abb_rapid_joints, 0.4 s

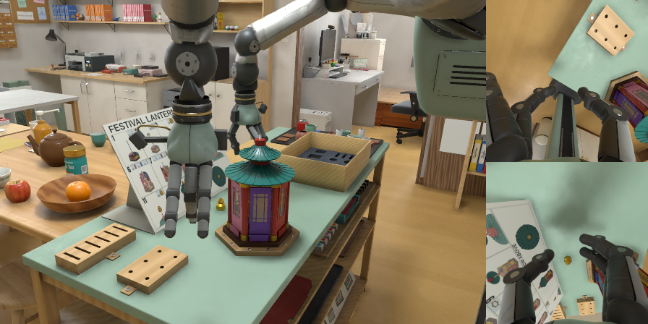R joints 99 27 -125 83 -61 12 -24, 584 -207 948, -2 0 -100, -99 15 2, 40, tips 0 -30 145, 23 28 146, 0 28 147, -23 99 132. L joints 116 58 -129 126 -70 2 -89, 419 302 1022, 0 1 -100, 47 -88 -1, 33, tips 0 26 144, 23 -103 129, 0 -24 147, -23 -103 129. Torso joints 844. Base. Camera 78 792 1310, 43 -84 -33, -89 -46 1
T_ROB_R: MoveAbsJ [99.0,26.8,-125.2,83.3,-60.5,12.1,-24.5], vmax, fine, tool0;
T_ROB_R: g_MoveTo 40.4;
T_ROB_R: Set_thumb [0.0,-29.9,144.8];
T_ROB_R: Set_index [23.0,28.1,146.3];
T_ROB_R: Set_middle [0.0,28.2,146.7];
T_ROB_R: Set_ring [-23.0,99.1,132.3];
T_ROB_L: MoveAbsJ [116.3,58.0,-128.6,125.6,-69.6,1.7,-88.8], vmax, fine, tool0;
T_ROB_L: g_MoveTo 33.1;
T_ROB_L: Set_thumb [0.0,26.3,144.5];
T_ROB_L: Set_index [23.0,-102.7,129.1];
T_ROB_L: Set_middle [0.0,-24.4,146.7];
T_ROB_L: Set_ring [-23.0,-102.6,129.3];
Set_torso [843.6];
Set_base [0.0,0.0,0.0];

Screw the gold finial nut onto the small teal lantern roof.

T_ROB_R: MoveAbsJ [91.9,11.8,-126.3,70.2,-56.5,13.5,-61.1], vmax, fine, tool0;
T_ROB_R: g_MoveTo 40.3;
T_ROB_R: Set_thumb [0.0,-29.8,145.4];
T_ROB_R: Set_index [23.0,28.3,147.1];
T_ROB_R: Set_middle [0.0,28.3,147.0];
T_ROB_R: Set_ring [-23.0,102.8,128.7];
T_ROB_L: MoveAbsJ [116.6,57.9,-128.5,125.9,-69.9,1.9,-88.4], vmax, fine, tool0;
T_ROB_L: g_MoveTo 33.3;
T_ROB_L: Set_thumb [0.0,26.2,144.5];
T_ROB_L: Set_index [23.0,-102.8,129.4];
T_ROB_L: Set_middle [0.0,-25.2,146.0];
T_ROB_L: Set_ring [-23.0,-101.9,128.8];
Set_torso [841.4];
Set_base [-0.2,0.0,0.0];
